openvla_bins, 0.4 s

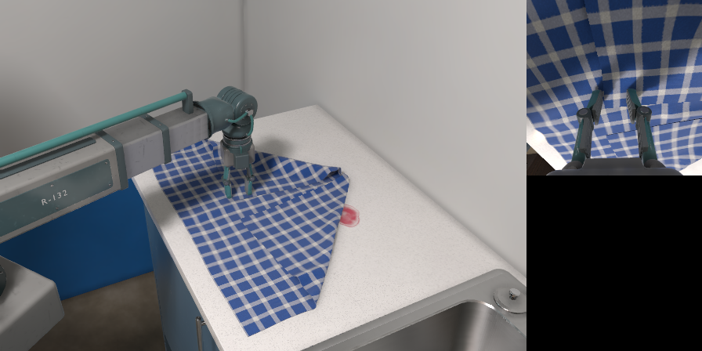R -60 33 1336, -1 81 58, 96 -16 23, 36. Base. Camera 1726, 1 -82 -58

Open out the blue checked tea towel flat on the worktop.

132 127 129 127 127 129 41 128 128 128
